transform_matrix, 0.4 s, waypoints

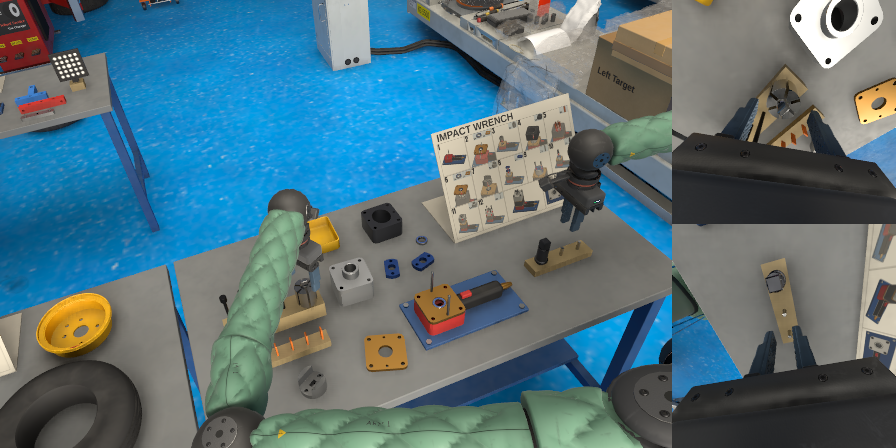R 564 -230 134, 0 0 -100, 98 -19 0, 24. L 797 377 124, 0 0 -100, -94 -33 0, 68. Camera 3 675 1035, 66 -33 -67, -52 -85 -9
right matrix: 0.191 0.982 0.004 0.564 0.982 -0.191 -0.002 -0.230 -0.001 0.004 -1.000 0.134; gripper: 0.024
left matrix: 0.328 -0.945 -0.002 0.797 -0.945 -0.328 -0.001 0.377 0.000 0.002 -1.000 0.124; gripper: 0.068

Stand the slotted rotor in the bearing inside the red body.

left matrix: 0.328 -0.945 -0.002 0.798 -0.945 -0.328 -0.001 0.377 0.001 0.002 -1.000 0.086
